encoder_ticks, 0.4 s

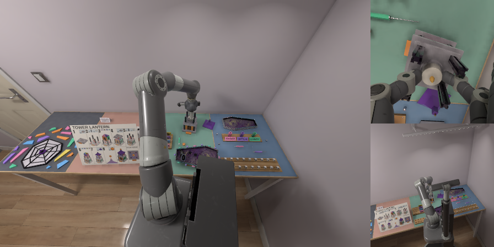R joints 65 49 -37 85 18 64 -56, 65 -637 142, 1 -4 -100, 27 -96 4, 31, tips 0 -29 175, 30 108 170, 0 25 177, -30 98 175. Torso joints 814. Base. Head -78 48. Camera -43 79 860, 14 -65 -74, -98 -21 0
2791,2609,1623,3019,2251,2782,1414,31,0,-29,175,30,108,170,0,25,177,-30,98,175,814,0,0,2048,1162,2594

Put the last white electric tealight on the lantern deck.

2792,2610,1624,3020,2253,2779,1414,18,0,-29,175,30,109,170,0,25,177,-30,98,175,814,0,0,2048,1162,2594
